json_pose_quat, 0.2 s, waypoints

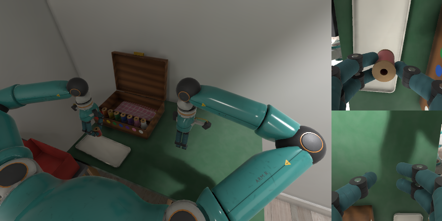R 394 -180 962, 0 0 -100, -99 14 0, 24, tips 0 -21 146, 12 20 146, -12 20 147. L 408 225 905, 0 0 -100, 99 -14 0, 18, tips 0 17 145, 12 -19 146, -12 -18 147. Base. Camera 1 -219 1479, 71 20 -68, 24 -97 -3
{"right": {"position": [0.394, -0.180, 0.962], "rotation": [0.000, 0.655, -0.756, 0.000], "gripper": 0.024, "thumb": [0.000, -0.021, 0.146], "index": [0.012, 0.020, 0.146], "middle": [-0.012, 0.020, 0.147]}, "left": {"position": [0.408, 0.225, 0.905], "rotation": [0.001, -0.757, -0.654, -0.001], "gripper": 0.018, "thumb": [0.000, 0.017, 0.145], "index": [0.012, -0.019, 0.146], "middle": [-0.012, -0.018, 0.147]}, "base": [0.000, 0.000, 0.000]}

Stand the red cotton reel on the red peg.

{"right": {"index": [0.012, 0.020, 0.147]}, "left": {"position": [0.429, 0.243, 0.908], "rotation": [0.001, -0.757, -0.654, -0.003], "gripper": 0.003, "thumb": [0.000, 0.005, 0.140], "index": [0.012, -0.009, 0.144], "middle": [-0.012, -0.008, 0.144]}}
